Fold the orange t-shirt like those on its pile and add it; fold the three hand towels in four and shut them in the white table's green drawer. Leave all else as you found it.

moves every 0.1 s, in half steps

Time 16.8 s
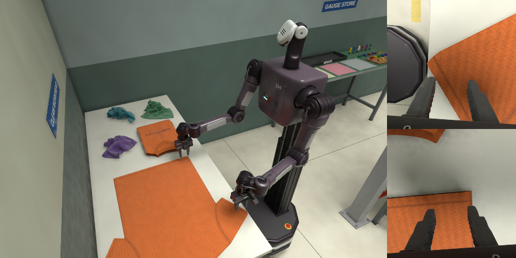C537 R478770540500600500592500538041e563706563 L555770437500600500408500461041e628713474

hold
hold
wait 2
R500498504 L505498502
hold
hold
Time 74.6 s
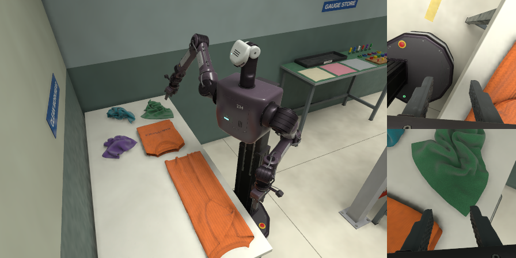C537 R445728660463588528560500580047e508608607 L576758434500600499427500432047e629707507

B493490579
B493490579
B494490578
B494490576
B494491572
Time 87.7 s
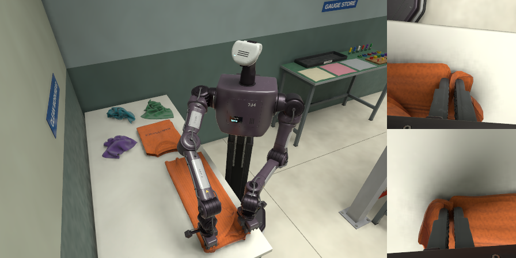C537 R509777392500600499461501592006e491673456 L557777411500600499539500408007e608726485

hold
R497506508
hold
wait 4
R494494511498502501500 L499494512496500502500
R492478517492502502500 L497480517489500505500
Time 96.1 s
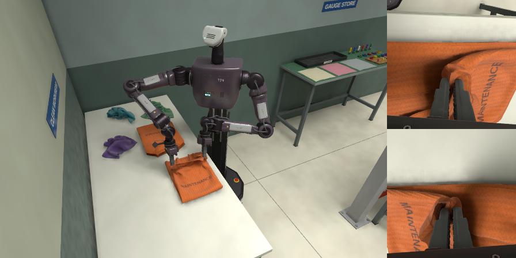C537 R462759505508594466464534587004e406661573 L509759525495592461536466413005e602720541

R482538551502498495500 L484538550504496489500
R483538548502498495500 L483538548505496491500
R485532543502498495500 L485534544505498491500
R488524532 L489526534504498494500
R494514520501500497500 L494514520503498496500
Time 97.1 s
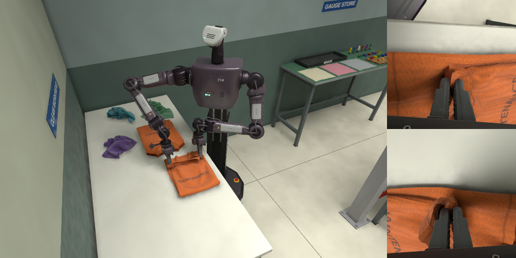C537 R457769517513594468464534587004e403663585 L504769537505594465536466413005e591723543

R497498508495500498500 L501502511495500494500
R495500513490500498500 L500502513492498493500
R495500513488500497518 L500500513491498491517
R494498511492500497500 L498498514
R495498513497500499529 L498498514499500498528
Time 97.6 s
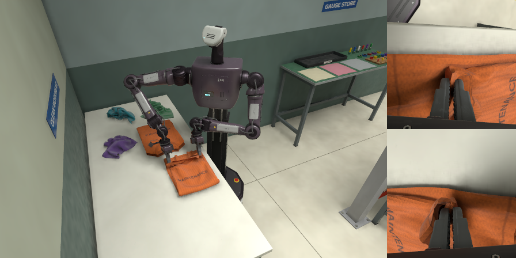C537 R455769520516591462465541584004e402662592 L503769540511591460535459416010e585722541

R495496513503500501500 L498498514503500501500
R496494515506500504500 L496496515506500504500
R497494512506500504500 L497496512506500504500
hold
hold
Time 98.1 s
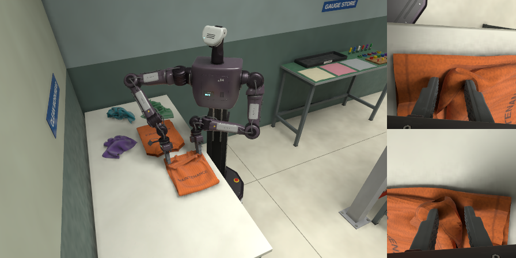C537 R454769523514593465464537586033e402661594 L502769543510592463535462414033e585723543

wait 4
R503500501
R504500500
hold
hold
R502498504 L502498504
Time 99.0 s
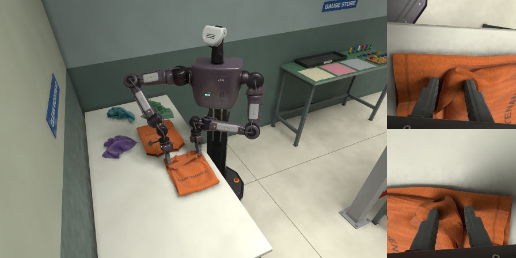C537 R454769523514593465464537586033e402661593 L502769543510592463535462414033e585723543

R499500512503500501500 L499500512504500503500
R494502520508500503500 L494502520509500505500
R488504532511500506500 L490504531512500507500
R484504541514500507500 L486506542513500509500
R484504545519500507500 L484504545517500512500
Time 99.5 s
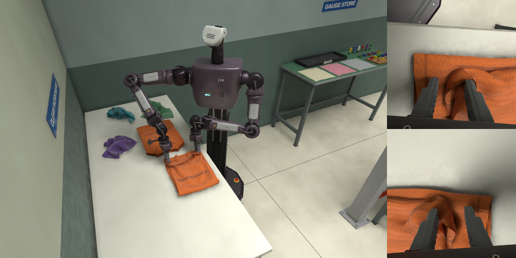C537 R451770529511596473463529588033e402661595 L500770549505596471537471412033e586725548

R484502545522500510500e499494485 L484502545520502515500
R486494540522500510500 L486494540519502513500
R488486532519500509500 L489486534519500511500
R493482523513500505500 L493482523512500507500
R496480511508500503500 L497482512506500504500
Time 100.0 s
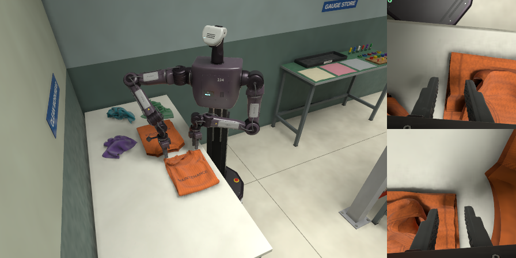C537 R448768539504599490462511592033e402659593 L496768559495599487539490408033e588727559

R500488504 L500488504
hold
R503498501
hold
L503498501
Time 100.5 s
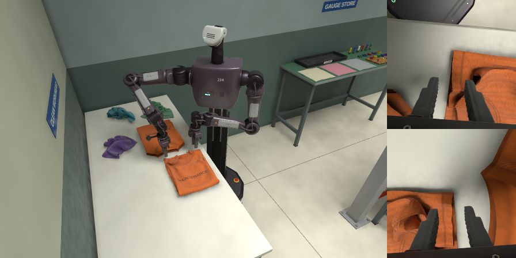C537 R447767539504600492462509592033e402659593 L496767559494599488539492408033e588727560

R503494501 L503494501
R503482501e501482497 L503482501e498484501
R503466501e500464496 L501466502e498466501
R503452501e500456500 L501454502e498458501
R503444501e500456504 L503446501e496458500
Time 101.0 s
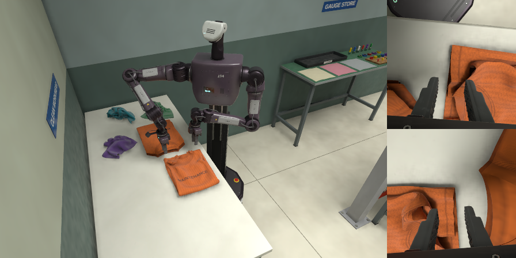C537 R447758539504600492462509592033e402653593 L496758559494599488539492408033e588721560

R502448504e499456503 L503448501e497458499
R501456502e500458500 L501456502e498458501
R503458501e501460497 L503460501e498458501
R503460501e501460497 L503460501e498458501
R503464501e500460496 L503464501e501458502
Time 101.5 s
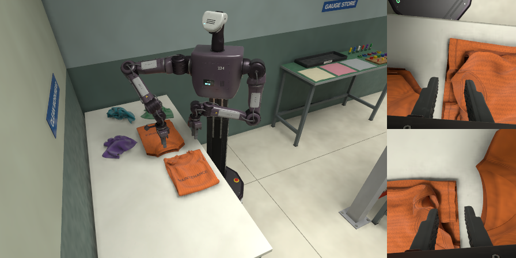C537 R447746539504600492462509592033e402641593 L496746559494599488539492408033e588710560

R501474502e501466493 L504476503e501464502
Le501482502
hold
hold
hold
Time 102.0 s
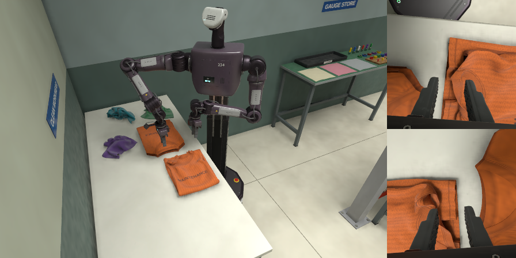C537 R447744539504600492462509592033e402636592 L496744559494599488539492408033e588705560

L501496502
B500501499
B501504493
B502509483
B504516472
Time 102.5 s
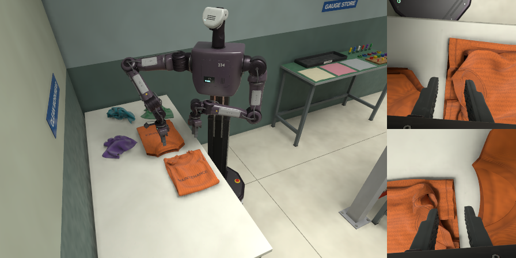C537 R447744541504600492465509593033e404636595 L496744560494599489535491407033e589705558

B505522462
B506527453
B508532445
B509536438
B510539432
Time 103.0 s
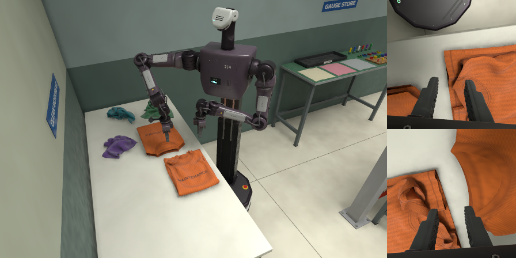C537 R453744552502600491485509598033e419636612 L505744560492599490516492402033e594705541

B511541427
B512543424
B512544422
B512544422
B512543423
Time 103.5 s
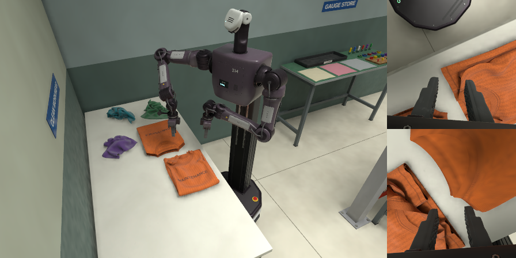C537 R463744565499600491514509599033e448636632 L515744557489599493486492401033e595705514

B512542426
B511540430
B509537435
B508532442
B507528450
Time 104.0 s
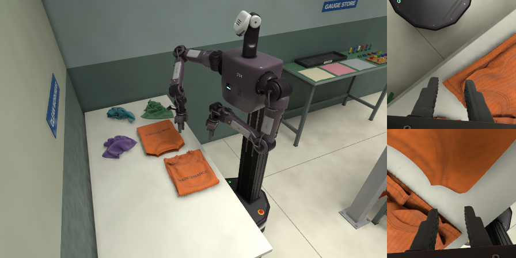C537 R475744573497600492538509592033e478636642 L523744553488599496462492408033e589705490

B506523459
B504518469
B503512479
B501506489
hold
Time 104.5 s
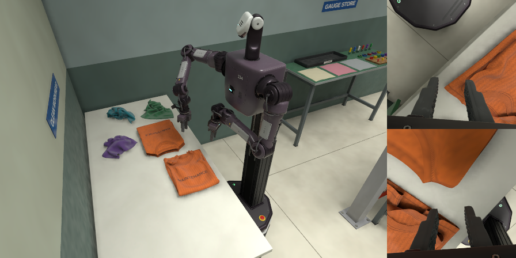C537 R479744575496600492546509588033e491636644 L525744551487599497454492411033e585705481

hold
hold
hold
hold
R502498490500502500500 L500500491500492500500
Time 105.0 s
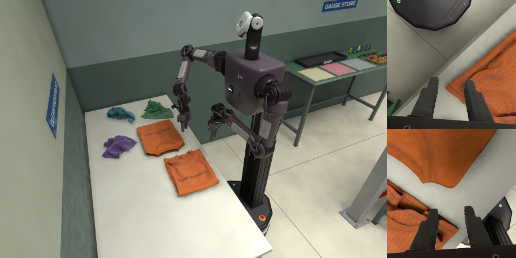C537 R479744575496600492546509588033e491636644 L525744551487599497455492411033e585705481

R499500485499504498500 L496500486500484500505
R499502478498506496500 L492500477503476501500
R495502471498508496500 L489502472503470501508
R495500467498510496500 L488502470503468501500
R497500466498510496500 L488502470502466499512
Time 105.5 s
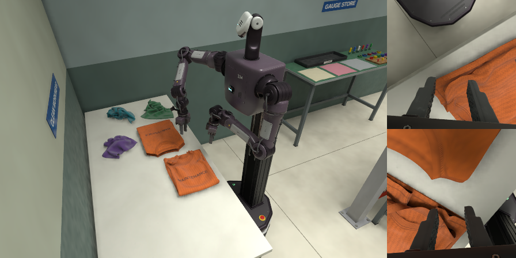C537 R478745569499600491552509585033e486638639 L522745545488599496476493403040e586705479

R496502469498510496500 L488502470502466499500
R497500470496510497500 L488502470503466501503
R496500469496508497500 L488500470503468501500
R496502469498508496500 L488500470502468499504
R497502466498510496500 L488502470502466499500
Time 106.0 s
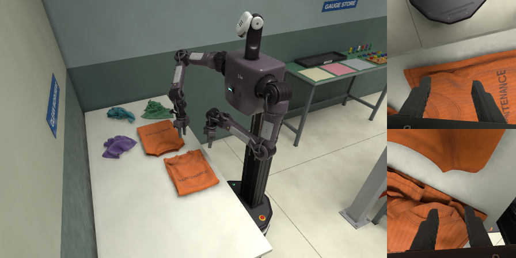C537 R476746560502599488560508579033e481639633 L518745536491599494511495401052e587705477

R495500467496510497500 L488502470503466501503
R496500469496508497500 L488502470503468501500
R496500469498508496500 L490502469503468501504
R498500468498510496500 L490502469502466499500
R496502469498510496500 L488502470502466499503
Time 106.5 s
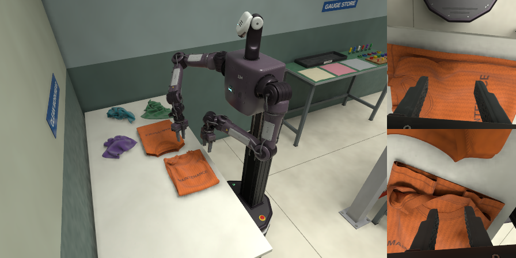C537 R474746551504599486568508573033e477641626 L514746528493600494542498409063e587705476

R496502469498508496500 L486500471501468502500
R495500467496510497500 L488500470501468502504
R495500467496510497500e487502473 L488502470502466499500
R496500469498508496500 L489502472502466499503
R496500469498508496500 L489502472503468501500
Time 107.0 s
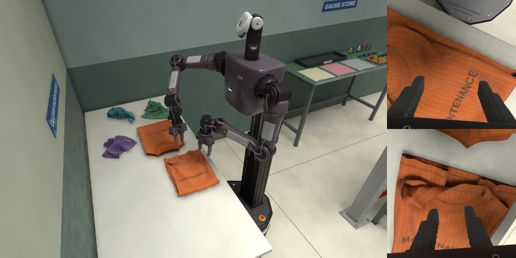C537 R472747542506598483574507567033e473643619 L510747520495600494569499427069e587705476

R496502469498510496500 L488502470503468501504
R495500467496510497500 L490502469502466499500
R495500467496508497500 L488500470502466499503
R496502469498508496500 L489500472503468501500
R498502468498510496500 L488502470503468501504
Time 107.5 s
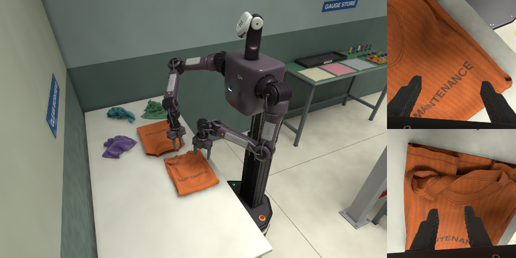C537 R470748533508598481580505560033e471645613 L506748512497600495588501453081e586705476

R496500469496510497500 L488502470502466499500
R496500469496510497500 L489500472500466500503
R496500469498510496500 L487500473501468502500
R495500467498508496500 L488502470503468501503
R495500467496508497500 L488502470503468501500
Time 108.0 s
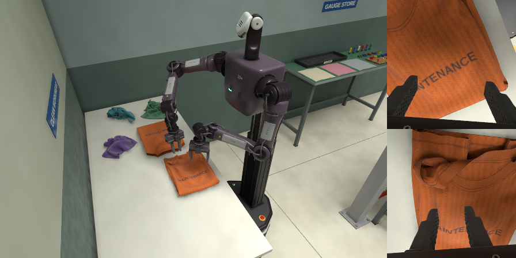C537 R468748525510597477585504553033e470647607 L502748504498600496599501483086e585705477

R495502467496510497500 L488502470502466499504
R496502469498510496500 L489502472502466499500
R496500469498508496500 L489502472503468501503
R496500469496508497500 L488500470503468501500
R496500469496510497500 L488500470502466499504
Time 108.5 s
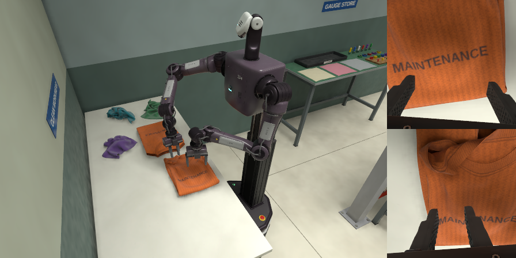C537 R467749517511596474589502546033e469650601 L499749497500600498599501511093e582704478

R496500469498510496500 L486502471500466500500
R496500469498510496500e496502469 L487502473501468502500
R499502474498506496500 L492500477503474501500
R498500481499504498500 L495498485502482499500
R500498491 L498500492500492500500
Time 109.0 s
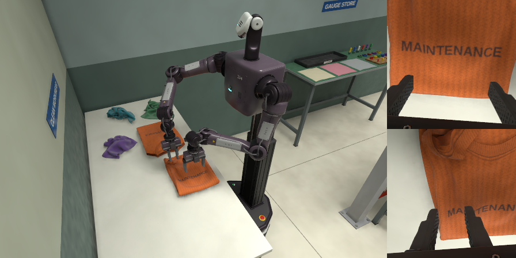C537 R465750509512595472592500539033e469651595 L495750490500600500593500538097e579704479

hold
hold
hold
hold
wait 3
R501498502
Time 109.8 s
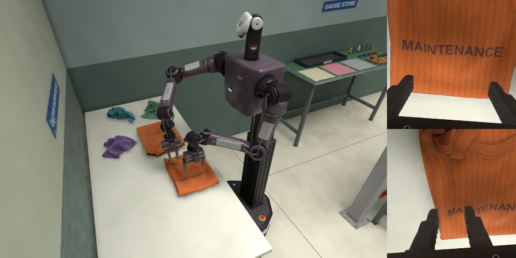C537 R465750509512595472592500539033e469651595 L495750490500600500593500538097e579704479

hold
R502498499
hold
R502502499 L504502498
R503516501e501518497 L504514498e494514501
R504532500e502536499 L503532501e494532501
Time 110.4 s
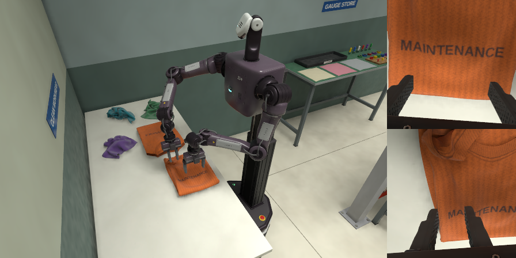C537 R465753509512595472592500539033e469652595 L495753490500600500593500538097e579705479

R503546501e501546497 L503546501e496542506
R502548499e502546495 L502548499e498542510
R502544499e500544496 L502544499e497540508
R502538499e501540497 L503540501e495540504
R502538499e499540498 L503538501e496540502
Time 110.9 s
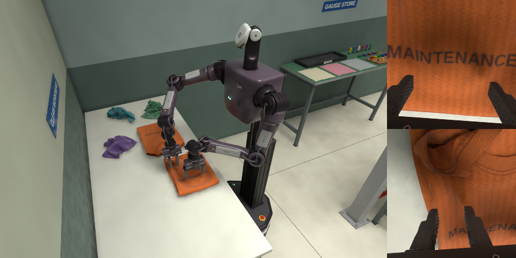C537 R465765509512595472592500539033e469665594 L495765490500600500593500538097e579717480

R504530500e500538500 L503530501e494540496
R504516500e498524501 L502516499e495528494
R502502499 L502502499
hold
hold
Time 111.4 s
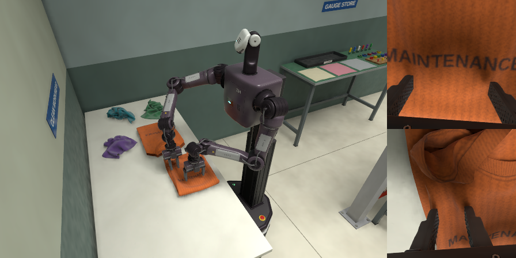C537 R465768509512595472592500539033e469670595 L495768490500600500593500538097e579723478

hold
R500510504498502501500 L502510499500498500500
R500520509 L503520501
R501522511 L502522504
R501520511 L502518504
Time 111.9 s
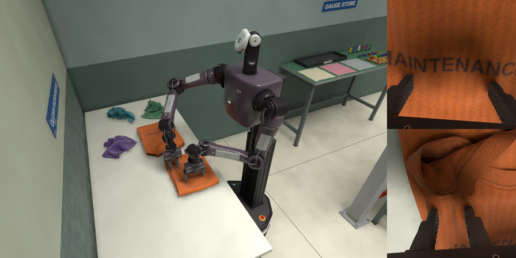C537 R465772511512595471592500538033e470671596 L495772491500600500592500539097e579723481

R501512506500500500497 L503512501
L504504498
hold
hold
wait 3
L502502499
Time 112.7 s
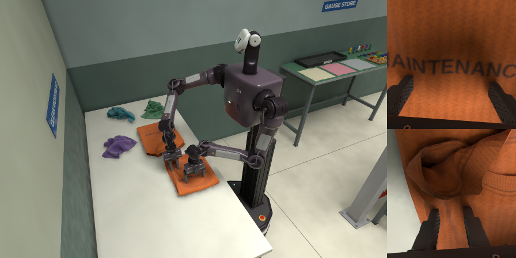C537 R465774511512595471592500538030e470672596 L495774491500600500592500539097e580723482

L502504499
hold
L503502501
L503504501
hold
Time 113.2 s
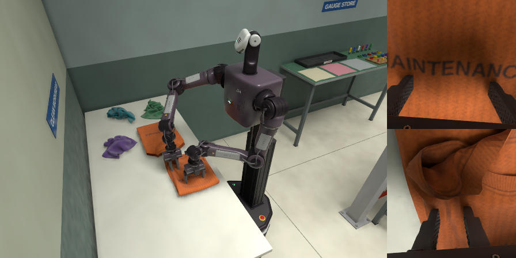C537 R465773511512595471592500538030e470672596 L495775491500600500592500539097e580723483

L502504499
L502506499
hold
L504504498
hold
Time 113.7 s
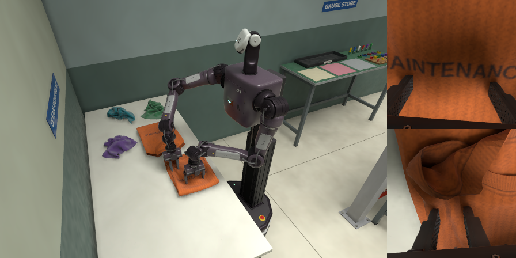C537 R465773511512595471592500538030e470672596 L495776491500600500592500539097e580723484

hold
hold
hold
L502504499
hold
L504504498
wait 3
R499500507 L502506499
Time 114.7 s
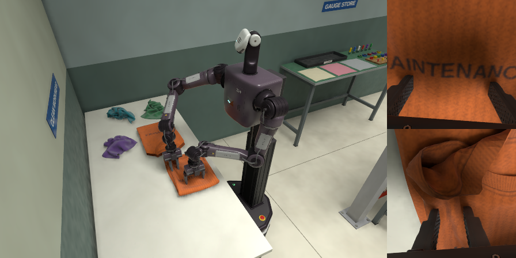C537 R465774511512595471592500538030e470672596 L495776491500600500592500539097e580723485

R495502518
R491502528
R487502535
R485500538
R487500537
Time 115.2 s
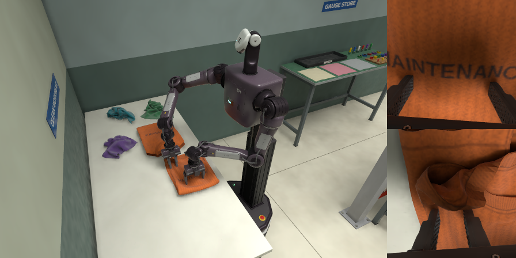C537 R462774519512595471592500538030e470671602 L495776491500600500592500539097e579723485

R485500538
R485500538
R487498537
R487498537
R485500538e502488519
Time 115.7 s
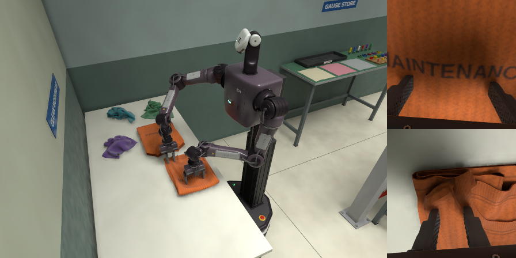C537 R457774530512595471592500538030e472670610 L495776491500600500592500539097e579723485

R485500538
R487498537
R487498537
R487496537
R488492536
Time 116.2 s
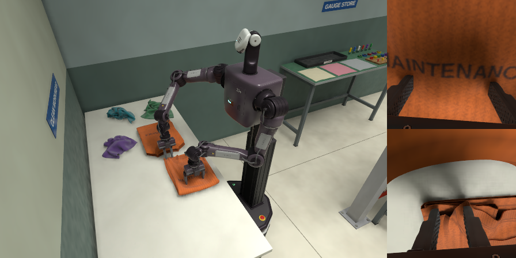C537 R453774540512595471592500538030e473667616 L495776491500600500592500539097e579723485

R496482529
R503468521
R507462514
R511460508
R514462498
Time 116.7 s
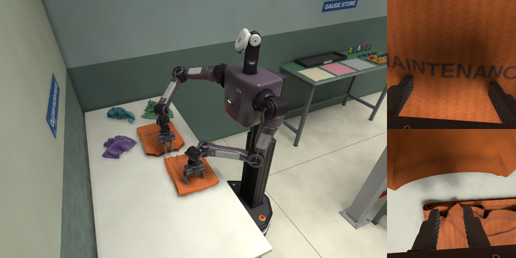C537 R453766546512595471592500538030e476663623 L495776491500600500592500539097e579723485

R516464488 L504506498
R519468480
R519472475
R518478476
R512484483
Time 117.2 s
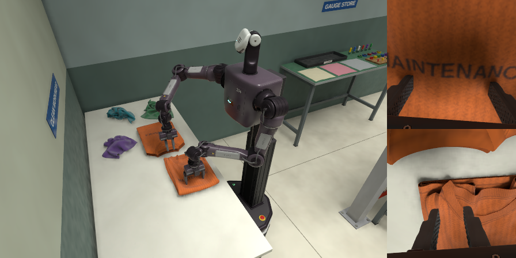C537 R457758541512595471592500538030e475661624 L495776491500600500592500539097e580723485

R509492491
hold
hold
hold
R514498496e495492494
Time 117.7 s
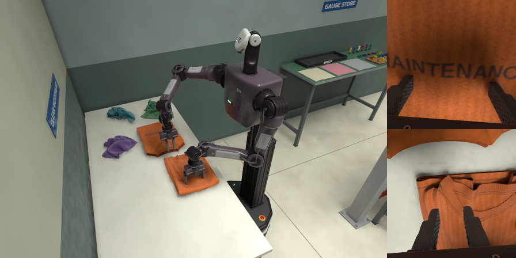C537 R459757540512595471592500538030e475661623 L495776491500600500592500539097e580723485

R525498493e499498498
R538498487e499502498
R549500486e500502500
R554500483
R554500483
